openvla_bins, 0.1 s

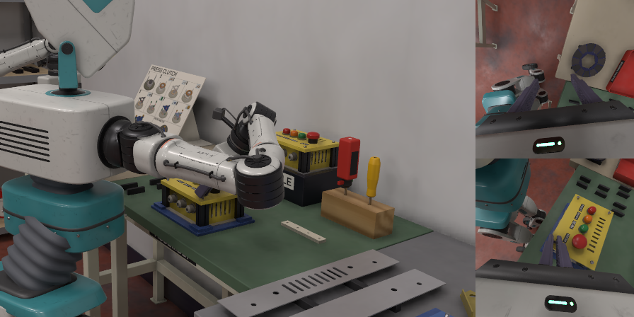R -87 81 1509, -53 66 53, 54 -21 81, 8. L -523 -84 1802, -3 96 27, 50 -22 84, 84. Base. Camera 598, 3 -96 -27

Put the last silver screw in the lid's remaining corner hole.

128 128 128 128 128 128 0 128 128 128 128 128 128 167 128 128 128
